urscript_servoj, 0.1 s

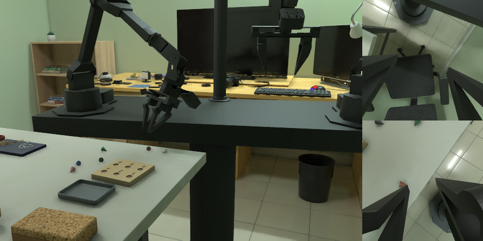R joints 67 27 97 -26 71 -51, 296 -139 50, 30 -35 -89, -77 -64 -1, 36. L joints 46 1 97 3 83 49, 300 203 214, -6 -3 -100, -6 100 -2, 66. Camera 1140 148 300, -94 -22 -25, -22 97 -2
servoj([1.1620, 0.4760, 1.6918, -0.4606, 1.2327, -0.8858]) # right
rq_move(116) # right
servoj([0.8041, 0.0192, 1.6913, 0.0609, 1.4508, 0.8515]) # left
rq_move(0) # left

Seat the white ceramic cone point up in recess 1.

servoj([1.1082, 0.5729, 1.5036, -0.3485, 1.4043, -0.6821]) # right
